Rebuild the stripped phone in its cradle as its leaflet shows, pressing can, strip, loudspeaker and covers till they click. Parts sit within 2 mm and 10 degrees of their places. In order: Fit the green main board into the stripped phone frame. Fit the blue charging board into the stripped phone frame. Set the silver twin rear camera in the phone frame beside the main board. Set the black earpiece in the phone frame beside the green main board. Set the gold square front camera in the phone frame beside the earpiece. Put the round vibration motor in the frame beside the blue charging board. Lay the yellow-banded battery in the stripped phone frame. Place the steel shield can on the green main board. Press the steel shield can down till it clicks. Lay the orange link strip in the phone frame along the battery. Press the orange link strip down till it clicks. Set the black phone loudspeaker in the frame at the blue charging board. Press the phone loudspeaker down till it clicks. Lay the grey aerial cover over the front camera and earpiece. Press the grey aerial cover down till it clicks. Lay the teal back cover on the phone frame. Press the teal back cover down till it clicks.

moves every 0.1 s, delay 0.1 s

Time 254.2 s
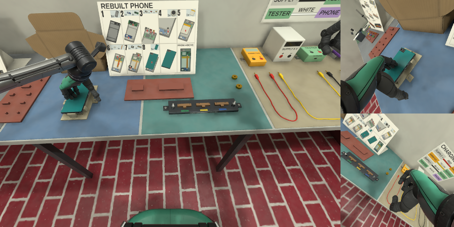C554 R588550322500600500483500599024t517520606i516573608m506544574r490540566l479539559e627533227 L416609354504600498594496467090t515506624i521401626m504401627r488400621l473403606e391548276 E500545

L500482499m500500499
L500492499m500499497
hold
hold
hold
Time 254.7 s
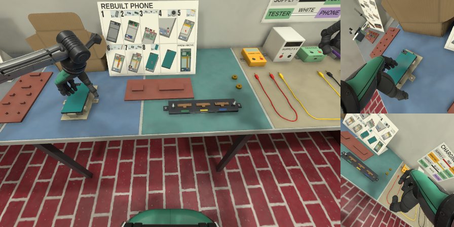C554 R588550322500600500483500599024t517520606i516573608m506544574r490540566l479539559e627533227 L416604354507600497594493467090t515506624i521401626m504401626r488400621l473403606e390546276 E500545

hold
L501486495
L502472488e492489494
L505464475e487484488
L507463463
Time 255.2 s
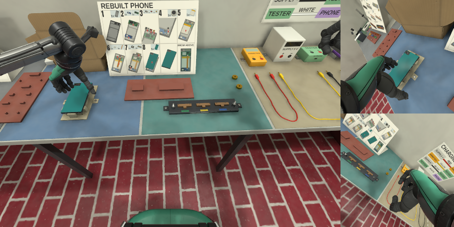C554 R588550322500600500483500599024t517520606i516573608m506544574r490540566l479539559e627533227 L417594349507600498594492467090t516506624i521401626m504401625r488400621l473403606e387542272 E500545

L508466462
L507472467
L506479476
L504486483
L502493491
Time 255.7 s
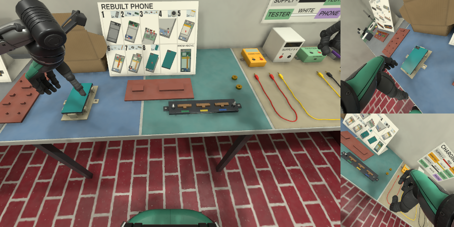C554 R588550322500600500483500599024t517520606i516573608m506544574r490540566l479539559e627533227 L421581334507600498594493467090t516506624i521401626m504401625r488400621l473403606e381539266 E500545

hold
hold
L500500500
hold
hold
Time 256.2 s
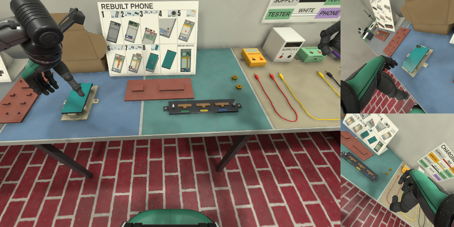C554 R588550322500600500483500599024t517520606i516573608m506544574r490540566l479539559e627533227 L421580332507600498594492467090t516506624i521401626m504401625r488400621l473403606e381538266 E500545

hold
hold
hold
hold
hold
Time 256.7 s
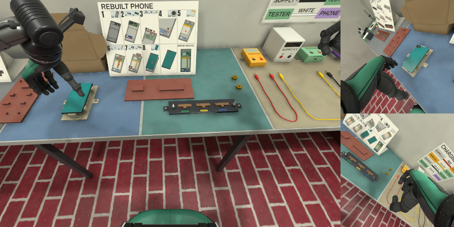C554 R588550322500600500483500599024t517520606i516573608m506544574r490540566l479539559e627533227 L421580332507600497594492467090t516506624i521401626m504401625r488400621l473403606e381538266 E500545

done
